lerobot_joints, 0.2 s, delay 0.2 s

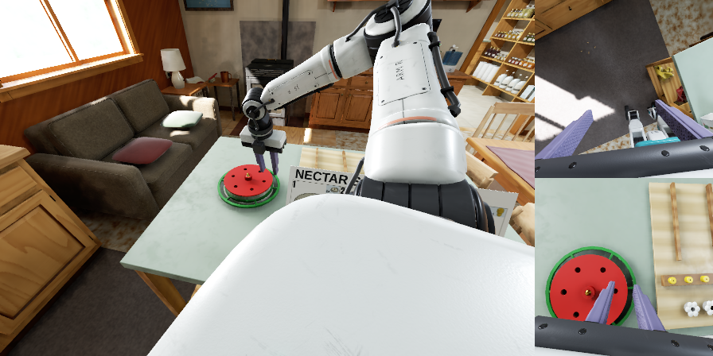R joints -19 116 -9 101 -85 62 100, 369 -577 93, -1 -26 -97, -100 -9 4, 38. L joints 145 24 -124 73 -42 99 -141, 464 177 409, 0 0 -100, 0 -100 0, 128. Torso joints 397. Base. Head -62 40. Camera 110 -75 526, 36 -68 -64, -88 -47 0
{"right_j1.pos": -18.5, "right_j2.pos": 116.1, "right_j3.pos": -9.1, "right_j4.pos": 100.7, "right_j5.pos": -84.5, "right_j6.pos": 62.3, "right_j7.pos": 99.6, "right_grip.pos": 29, "left_j1.pos": 144.9, "left_j2.pos": 23.5, "left_j3.pos": -124.0, "left_j4.pos": 73.5, "left_j5.pos": -41.9, "left_j6.pos": 99.5, "left_j7.pos": -141.4, "left_grip.pos": 100, "t1.pos": 397.3, "forward.pos": 0.0, "left.pos": 0.0, "turn_left.pos": 0.0, "pan.pos": -62.0, "tilt.pos": 40.0}

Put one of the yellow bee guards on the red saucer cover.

{"right_j1.pos": 8.9, "right_j2.pos": 117.1, "right_j3.pos": -40.4, "right_j4.pos": 101.7, "right_j5.pos": -73.1, "right_j6.pos": 57.0, "right_j7.pos": 66.3, "right_grip.pos": 25, "left_j1.pos": 144.9, "left_j2.pos": 23.5, "left_j3.pos": -124.0, "left_j4.pos": 73.6, "left_j5.pos": -41.9, "left_j6.pos": 99.4, "left_j7.pos": -141.3, "left_grip.pos": 100, "t1.pos": 397.7, "forward.pos": 0.0, "left.pos": 0.0, "turn_left.pos": 0.0, "pan.pos": -61.9, "tilt.pos": 39.9}
